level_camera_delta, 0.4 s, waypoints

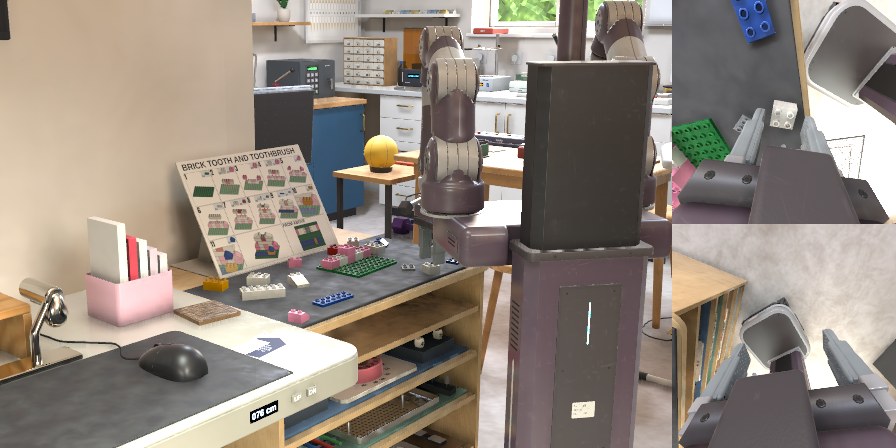R 614 463 2108, 0 100 0, 99 0 -17, 94. L 226 551 2029, 0 100 1, 45 1 -89, 48. Base. Camera 1319, 0 23 97, 100 0 0

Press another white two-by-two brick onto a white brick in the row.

R500500500 L500525500500500500472 B500500500
